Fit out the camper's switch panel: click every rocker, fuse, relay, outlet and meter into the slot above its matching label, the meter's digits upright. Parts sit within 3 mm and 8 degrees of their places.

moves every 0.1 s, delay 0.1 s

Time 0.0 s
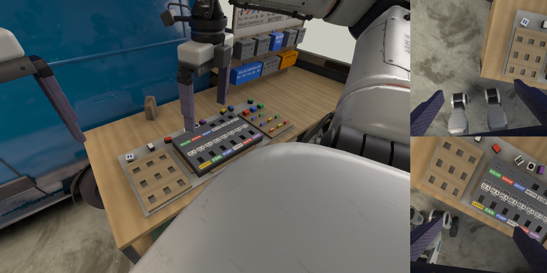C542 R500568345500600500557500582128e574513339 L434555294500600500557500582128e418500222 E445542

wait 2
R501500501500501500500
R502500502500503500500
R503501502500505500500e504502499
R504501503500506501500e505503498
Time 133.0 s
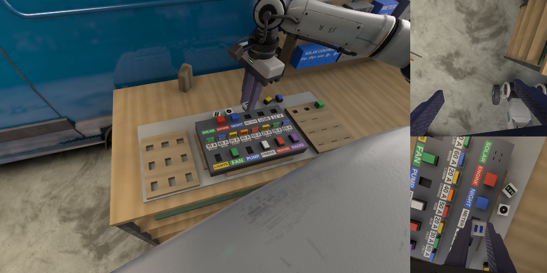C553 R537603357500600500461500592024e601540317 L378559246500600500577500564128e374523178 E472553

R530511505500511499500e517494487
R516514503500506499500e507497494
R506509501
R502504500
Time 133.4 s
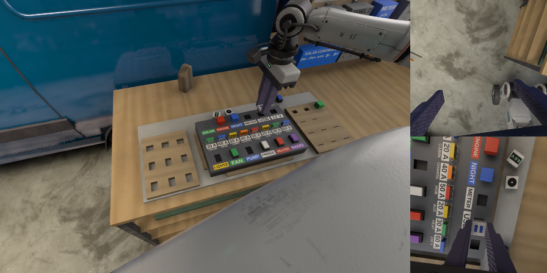C553 R546608359500600500473500596024e606540313 L378560246500600500577500564128e374523177 E472553

R500500500500500500500
R500500500
hold
R500503500
R499507500
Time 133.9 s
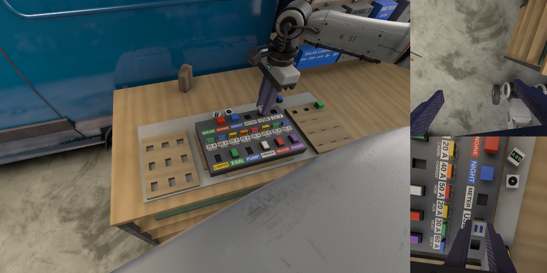C553 R546609359500600500473500596024e606540313 L378560246500600500577500564128e374523178 E472553

R499509500
R500509500
hold
hold
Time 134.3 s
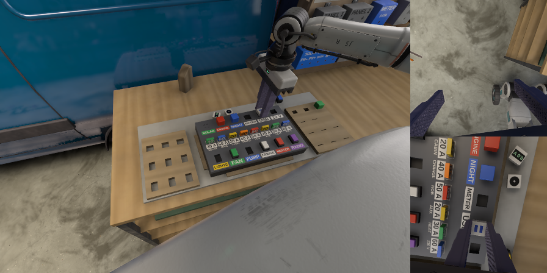C553 R546612359500600500473500596024e606541313 L378560246500600500577500564128e374523178 E472553

R500502500
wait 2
R500505500
R500509500
R500514500
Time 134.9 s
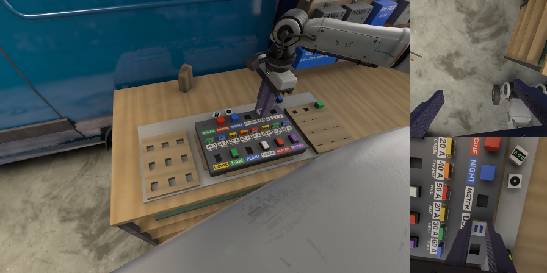C553 R546613359500600500473500596024e606541313 L378560246500600500577500564128e374523178 E472553

R500517500
R500517500
R500518500
hold
hold
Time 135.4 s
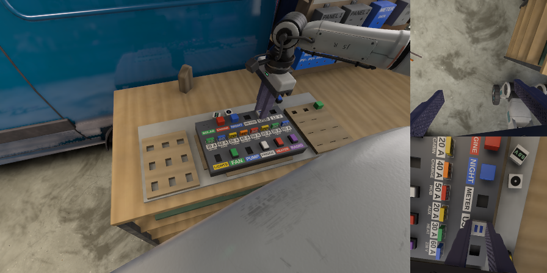C553 R546614360500600500473500596024e606542314 L378560246500600500577500564128e374524178 E472553

R500508500
R500500500
R500498500
hold
hold
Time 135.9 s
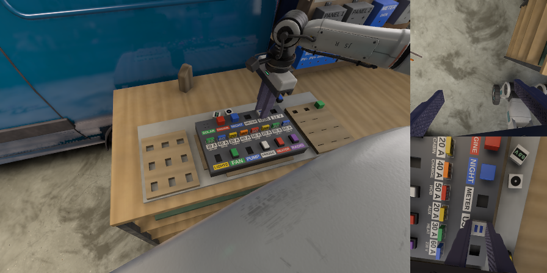C553 R546613358500600500473500596024e606541313 L378559246500600500577500564128e374523177 E472554

hold
R500498500500500500513
hold
hold
R500499500
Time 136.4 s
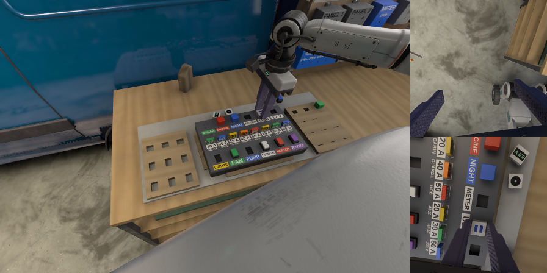C553 R546613359500600500473500596037e606541313 L378559246500600500577500564128e374523178 E472553

R501499500
R507493502
R516486505
R530487508
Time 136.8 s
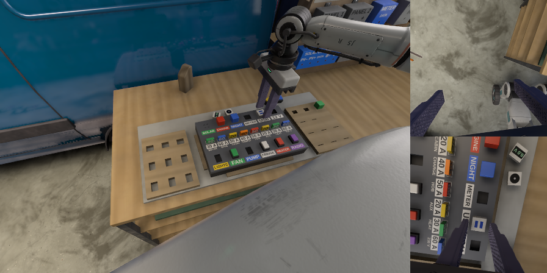C553 R550610360500600500473500596037e607540312 L378560246500600500577500564128e374523178 E472553

R541491511
R547495512
R547498512
R547499513
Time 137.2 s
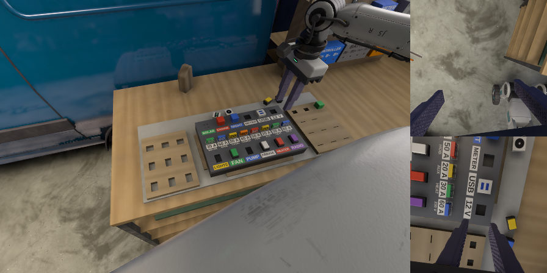C553 R569607365500600500473500596037e614537305 L378559246500600500577500564128e374523178 E472553

R547500514
R547501513
R547502512
R545504512
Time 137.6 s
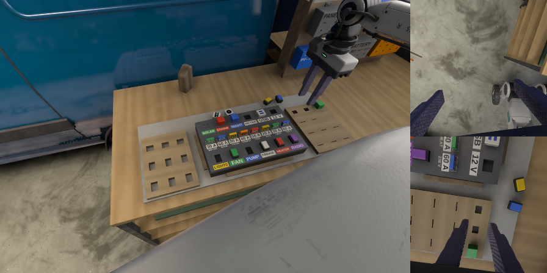C553 R590607371500600500472500596037e617536301 L378559246500600500577500564128e374523178 E472553

R541508512
R528512508
R515514504
R506509502
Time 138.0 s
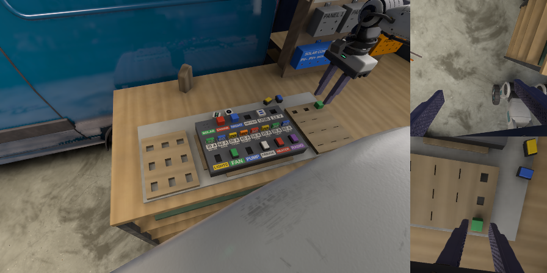C553 R603612374500600500473500596037e617536301 L378559246500600500577500564128e374523177 E472553

hold
hold
hold
R499508499
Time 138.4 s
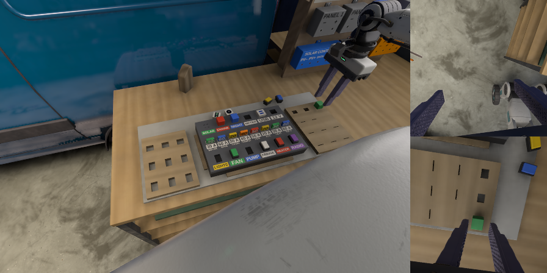C553 R604613375500600500473500596037e617536301 L378559246500600500577500564128e374523177 E472553

R499515498
R499514498
R500509499
R500505500
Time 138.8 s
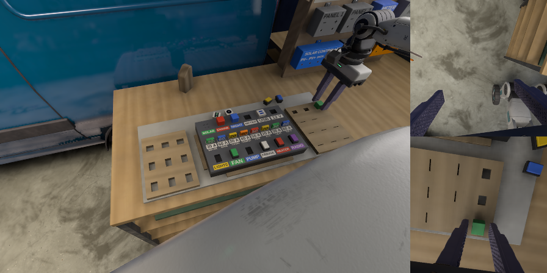C553 R603618374500600500473500596037e617537301 L378559246500600500577500564128e374523178 E472553

hold
R500500500
R500500500500500500462
hold
R500500500
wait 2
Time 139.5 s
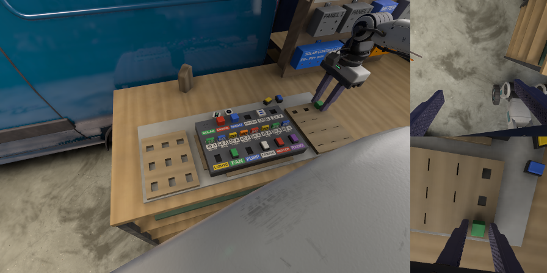C553 R603619374500600500473500596028e617537301 L378559246500600500577500564128e374523178 E472553

hold
hold
hold
R500485500
R498470499
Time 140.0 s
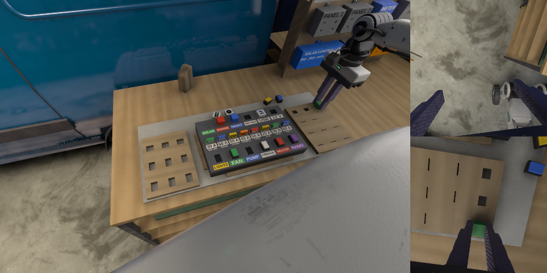C553 R603616374500600500473500596021e617537301 L378559246500600500577500564128e374523177 E472553

R485464495
R471467492
R459478489
R450491487
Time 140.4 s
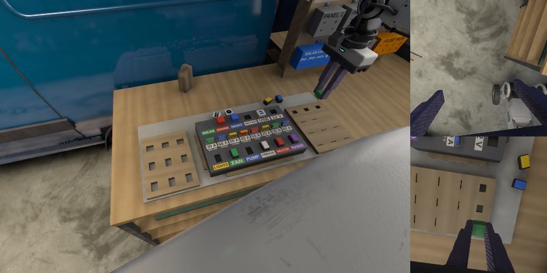C553 R592602371501600501473500596021e618535300 L378560246500600500577500564128e374523178 E472553

R447498486
R447500486
R447500485e490503514
R448500485e487501516
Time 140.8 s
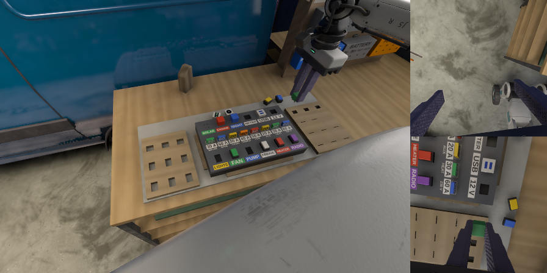C553 R568602364501600500473500596021e614537305 L378559246500600500577500564128e374523178 E472553

R447500486
R447501486
R448501486
R448500486
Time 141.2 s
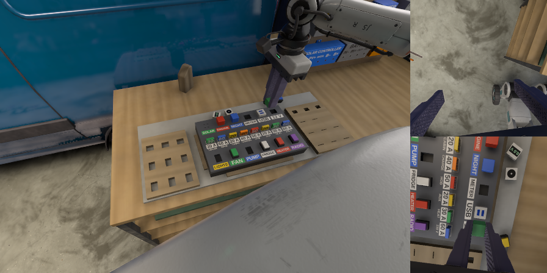C553 R545602358501600500473500596021e605539314 L378559246500600500577500564128e374523178 E472553

R447500486
R447500486
R448500486
R448500486
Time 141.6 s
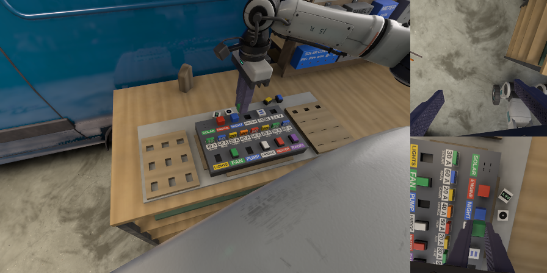C553 R521602351501600500473500596021e590542324 L378559246500600500577500564128e374523178 E472553

R448502486
R452506487e463504513
R467512491e473502508
R483516495e489507502
